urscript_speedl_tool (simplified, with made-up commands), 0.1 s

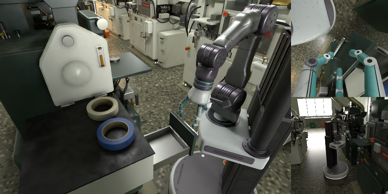R 163 418 471, -13 99 -9, -88 -16 -45, 48, tips 0 -22 123, 28 16 124, -33 19 124. Camera 1287, -1 57 82, 100 2 0

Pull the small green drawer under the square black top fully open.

speedl(in_tool([0.006, 0.035, -0.208, 0.00, 0.00, 0.00]), a=5)
rq_move(189)
set_thumb([0.000, 0.000, 0.000])
set_index([-0.014, -0.004, 0.003])
set_middle([0.000, 0.000, 0.000])
